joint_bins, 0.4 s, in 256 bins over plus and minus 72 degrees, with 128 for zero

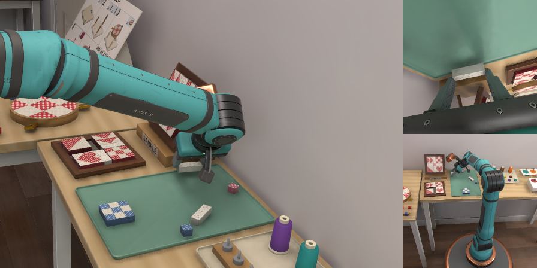R joints -29 -2 115 45 63 -95, 504 408 41, -16 63 -76, -97 -24 0, 56. Camera 366 -694 635, 13 90 -43, 99 -10 9

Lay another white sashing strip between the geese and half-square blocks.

111 114 135 110 106 180 121
